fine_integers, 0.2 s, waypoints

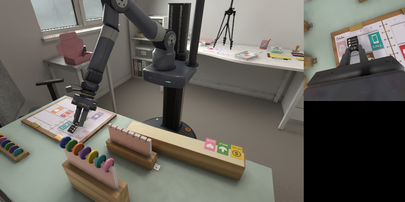R 641 -149 823, 61 -1 -79, -1 -100 0, 26. Base. Camera 977 421 1293, -74 -41 -53, -48 88 -1
64127,-14893,82341,29663,-100,10177,2608,0,0,0

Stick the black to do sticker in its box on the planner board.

64151,-14764,82259,29665,-101,10176,2606,-2,11,0
